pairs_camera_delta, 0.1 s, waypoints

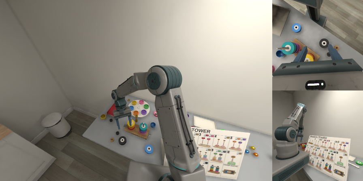R -77 238 682, 15 96 24, -95 21 -24, 68. Base. Camera 780, 0 -76 -65

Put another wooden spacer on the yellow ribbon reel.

position x=-95 y=+81 z=+34 rotation rx=+0.0 ry=+0.3 rz=+0.8 | base forward=+0 left=+0 turn_left=+0.0
